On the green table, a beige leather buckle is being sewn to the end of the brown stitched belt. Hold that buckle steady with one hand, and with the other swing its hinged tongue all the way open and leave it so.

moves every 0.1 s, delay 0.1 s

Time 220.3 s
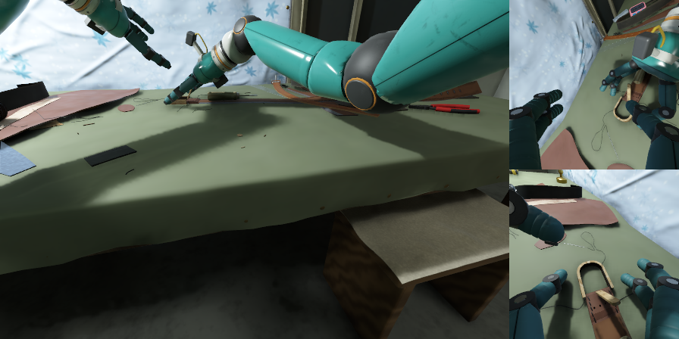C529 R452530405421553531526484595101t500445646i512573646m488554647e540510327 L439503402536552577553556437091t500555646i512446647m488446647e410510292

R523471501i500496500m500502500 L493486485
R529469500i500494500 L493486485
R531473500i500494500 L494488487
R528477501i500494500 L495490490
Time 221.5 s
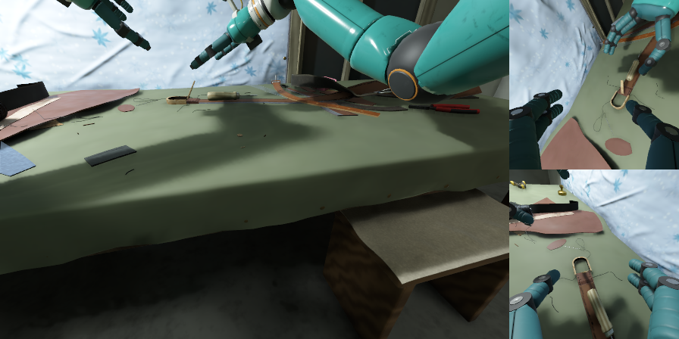C529 R471511405421552531526484595099t500441646i512558647m488558647e554507329 L435494393536553577553556436091t500555646i512446647m488446647e405510289

hold
hold
hold
hold
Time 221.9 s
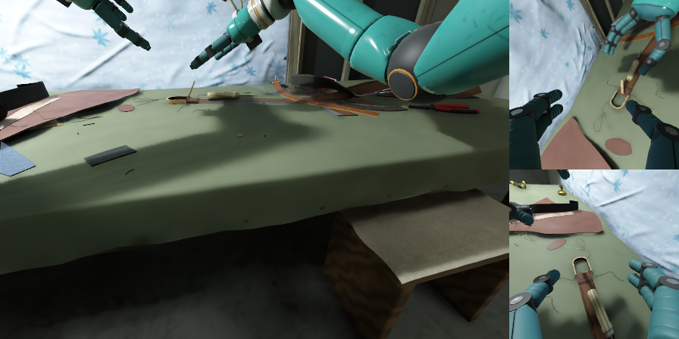C529 R470511405421552531526484595099t500441646i512558647m488558647e554507329 L435494393536553577553556436091t500555646i512446647m488446647e405510289

done
